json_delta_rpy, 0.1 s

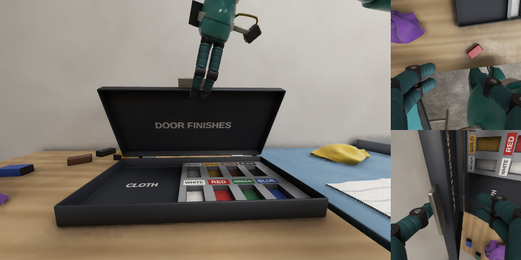R 506 48 256, 50 32 -81, -82 -14 -56, 55, tips 0 -37 145, 12 36 147, -12 36 147. L 282 276 327, 0 -1 -100, 0 -100 1, 54, tips 0 36 146, 12 -35 147, -12 -35 147. Base. Camera 193 13 191, 98 14 -14, 14 -99 0

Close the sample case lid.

{"right": {"position": {"x": -15.0, "y": -2.4, "z": -13.6}, "grip": 0.45, "thumb": {"thumb_x": 0.0, "thumb_y": -1.7, "thumb_z": 0.1}}}
